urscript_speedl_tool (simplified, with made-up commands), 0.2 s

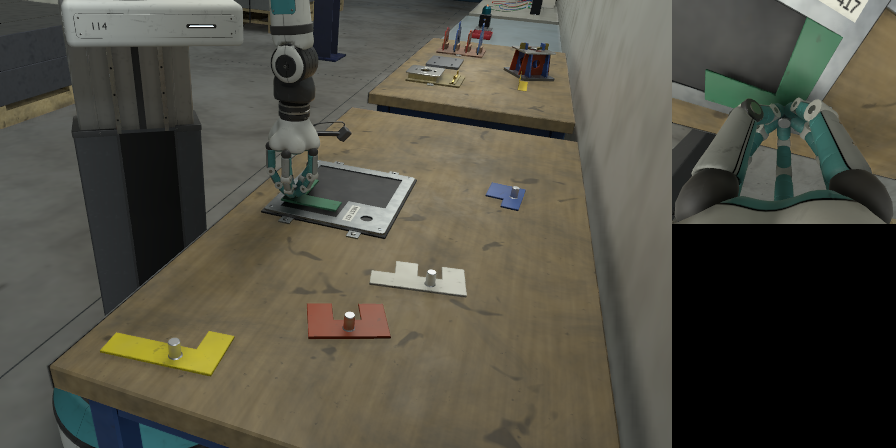R -60 476 1023, 1 100 -1, -77 0 -64, 10, tips 0 -12 146, 12 -4 146, 8 11 147, -8 11 147, -12 -4 146. Base. Camera 519, 3 48 88, 100 -6 0

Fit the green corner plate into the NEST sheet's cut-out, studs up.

speedl(in_tool([-0.002, 0.000, 0.041, 0.00, 0.00, 0.00]), a=5)
rq_move(208)
set_thumb([0.000, 0.000, 0.000])
set_index([0.000, 0.000, 0.000])
set_middle([0.000, 0.000, 0.000])
set_ring([0.000, 0.000, 0.000])
set_little([0.000, 0.000, 0.000])
set_base([0.000, 0.000, 0.00])
